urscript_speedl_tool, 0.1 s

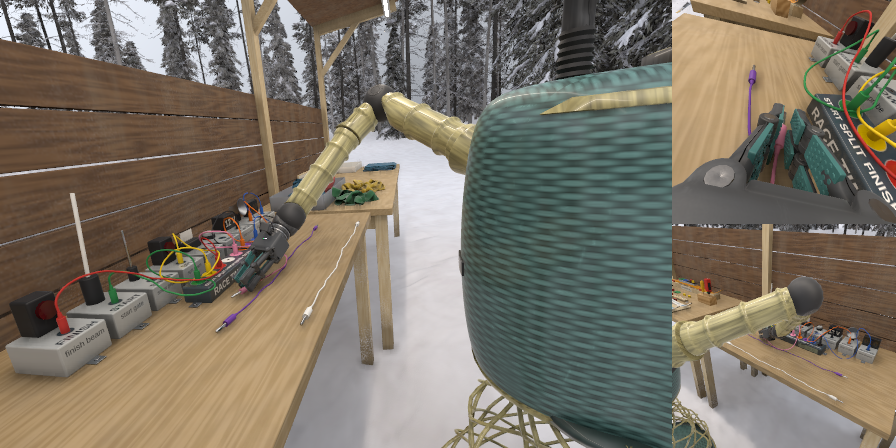R -260 334 773, -46 48 -74, -85 1 53, 12. Base. Camera 368, -2 26 97, 100 9 0

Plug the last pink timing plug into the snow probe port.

speedl(in_tool([0.160, 0.019, -0.066, 0.07, -0.57, -0.01]), a=5)
rq_move(255)
set_base([0.000, 0.000, 0.00])
